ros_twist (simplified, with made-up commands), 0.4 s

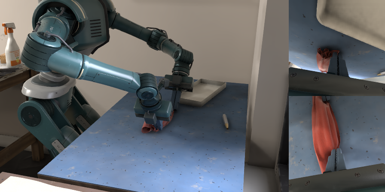R 399 -292 17, 12 56 -82, 98 -21 0, 2. L 439 -100 17, -11 -58 -81, 98 -19 0, 2. Base. Camera 502 -1342 475, -13 94 -32, 99 15 1

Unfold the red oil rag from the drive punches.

right_twist: {linear: {x: -0.001, y: 0.000, z: 0.025}, angular: {x: 0.00, y: 0.00, z: 0.00}}
right_gripper: {position: 0.000}
left_twist: {linear: {x: 0.000, y: 0.000, z: 0.027}, angular: {x: 0.00, y: 0.00, z: 0.00}}
left_gripper: {position: 0.000}
cmd_vel: {linear: {x: 0.000, y: 0.000}, angular: {z: 0.000}}
